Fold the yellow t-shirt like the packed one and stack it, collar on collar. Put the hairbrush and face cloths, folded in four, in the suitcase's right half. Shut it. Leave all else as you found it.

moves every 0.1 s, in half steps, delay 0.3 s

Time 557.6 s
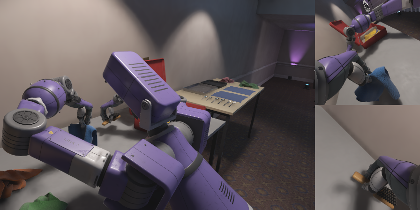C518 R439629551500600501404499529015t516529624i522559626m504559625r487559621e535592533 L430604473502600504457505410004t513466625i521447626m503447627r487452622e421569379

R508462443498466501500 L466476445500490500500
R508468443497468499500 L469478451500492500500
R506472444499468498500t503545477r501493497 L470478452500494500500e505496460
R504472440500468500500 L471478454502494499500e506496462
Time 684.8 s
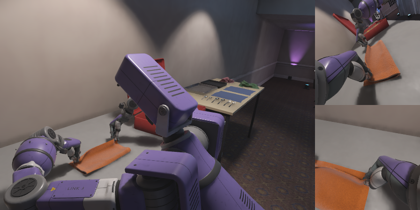C518 R455643518501585447425536556000t513542623i522551626m504548625r488547622e549594525 L423643464508597522465523409000t513455624i521452625m503450626r487453621e430607363

hold
hold
hold
hold
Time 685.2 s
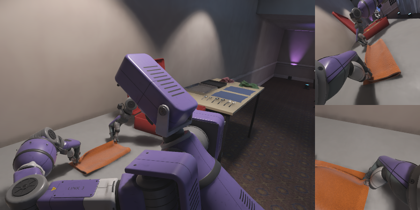C518 R455644519503585447426537556000t513542623i522551626m504548625r488547622e547594525 L422644464508597521465523409000t513455624i521452625m503450626r487453621e431608364

R496502502 L498500501
R494502505 L495500503
R494502505 L493500504
R493500504 L495500503
R496500502 L496500502
hold
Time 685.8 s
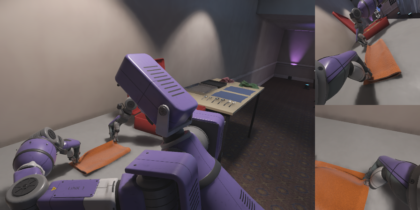C518 R454644519503585447426537556000t513542623i522551626m504548625r488547622e546594525 L422644465508597521465523409000t513455624i521452625m503450626r487453621e431608364

hold
hold
Lt504477487i499505497m501498498r501491500
Lt497515500i499491502m501491500
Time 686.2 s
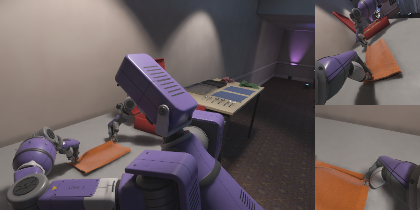C518 R453644520503585447426537556000t513542623i522551626m504548625r488547622e545594525 L421644465508597521465523409000t513455624i521452625m503450626r487453621e431608365

Lt496520501i498491502m501490500r501491500
Lt494525502i498491501m500494500r500490500
Lt496522500i499491501m500498499r500490500
Li500491501r500488500
Li500491500r499488501
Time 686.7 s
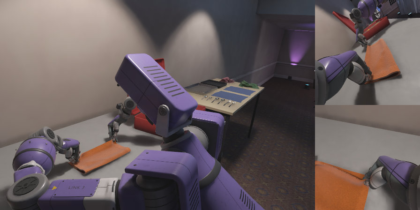C518 R453644520503585447426537556000t513542623i522551626m504548625r488547622e545594525 L421644465508597521465523409005t513463623i521444627m504442626r488444621e431608365

Lt499503500i500491500
Li500491499
Li500491499
Li500490499
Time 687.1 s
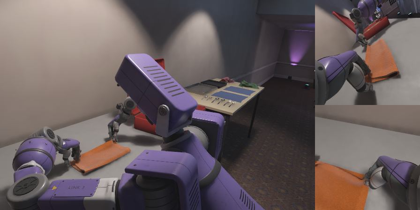C518 R453644520503585447426537556000t513542623i522551626m504548625r488547622e545594525 L421644465508597521465523409033t509485624i520435627m504438626r488430621e431608365

Li500488499
hold
hold
hold
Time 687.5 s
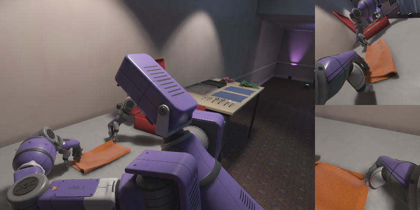C518 R453644520503585447426537556000t513542623i522551626m504548625r488547622e545594525 L421644465508597521465523409039t508486624i521425626m504439626r487426622e431608365

hold
L492502493
L485502487
L483502484
L486502485
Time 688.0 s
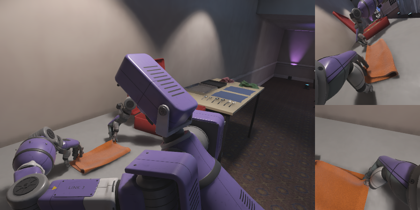C518 R453644520503585447426537556000t513542623i522551626m504548625r488547622e545594525 L421644465508597521465523409043t508486624i521416625m504440625r487426622e431608365

hold
L496500497
hold
hold
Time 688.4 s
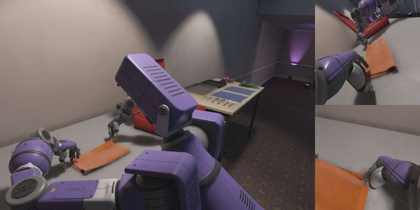C518 R453644520503585447426537556000t513542623i522551626m504548625r488547622e545594525 L418645462508597521465523409043t508486624i521416625m504440625r487426622e431608363

Lm500508498
Lm501517491
Lm501517490
Lm501511492
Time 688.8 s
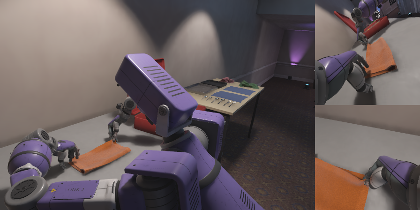C518 R453644520503585447426537556000t513542623i522551626m504548625r488547622e545594525 L417645462508597521465523409043t508486624i521416625m504440625r487426622e431609363

Lm501505493
Lm500503494
Lm500502494
Lm500502494
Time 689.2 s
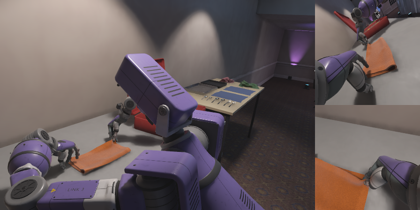C518 R453644520503585447426537556000t513542623i522551626m504548625r488547622e545594525 L417645462508597521465523409034t508486624i521416625m505459615r487426622e431608363

hold
hold
R498500501t507537478i497475487m502489493r500501500
R498498501t504519490i498489494m501500497r499508500
Rt502496499i499507499m500513500r499515500
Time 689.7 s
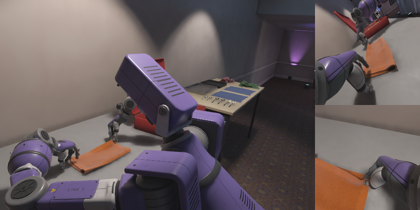C518 R453644520503585447426537556000t513542623i522551626m504548625r488547622e545594525 L417645462508597521465523409032t508486624i521416625m505462605r487426622e431608363

Rt502487501i500513499m501514500r500512500
Rt503485502i501513499m501513500r500510500
Rt502488502m501507500
Rt500496501i500503501m500502501r500503500
